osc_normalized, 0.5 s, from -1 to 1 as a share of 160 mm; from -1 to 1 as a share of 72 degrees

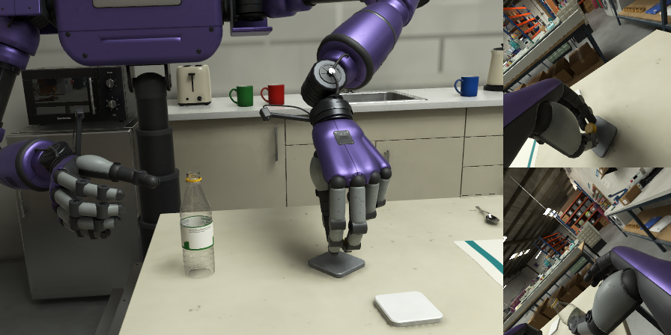R 735 44 171, 39 91 -11, 92 -39 0, 101, tips 26 18 218, 37 145 220, 7 145 219, -22 146 213, -49 149 191. L 792 459 60, 0 1 -100, -99 -13 0, 20, tips 26 -57 217, 42 -104 219, 11 -102 218, -18 -75 97, -39 -73 89. Camera 1723 238 454, -97 5 -24, 6 100 -4

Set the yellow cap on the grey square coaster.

[0.001, 0.000, 0.000, 0.000, 0.000, 0.000, -0.20, 0.000, 0.000, 0.000, 0.000, 0.000, 0.000, 0.000, 0.000, 0.000, 0.000, 0.000, 0.000, 0.000, 0.000, 0.000, -0.001, -0.001, -0.041, 0.000, 0.000, 0.000, 0.94, 0.000, 0.006, 0.000, 0.000, 0.000, 0.000, 0.000, 0.000, 0.000, 0.000, 0.000, 0.000, 0.000, 0.000, 0.000]
